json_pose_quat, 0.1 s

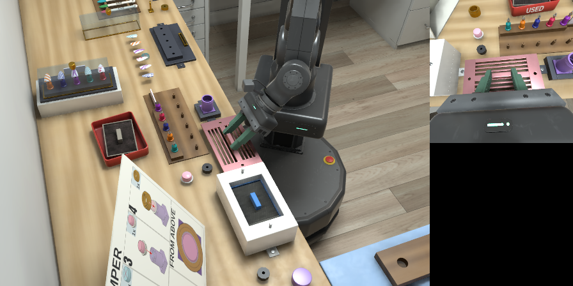R 424 -119 37, 38 -58 -72, -83 -55 1, 43. Camera 1238 26 932, -65 -15 -74, -24 97 1
{"arm": {"position": [0.424, -0.119, 0.037], "rotation": [0.178, 0.818, -0.439, 0.326], "gripper": 0.043}}

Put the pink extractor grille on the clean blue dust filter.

{"arm": {"position": [0.424, -0.120, 0.077], "rotation": [0.178, 0.818, -0.439, 0.327], "gripper": 0.033}}
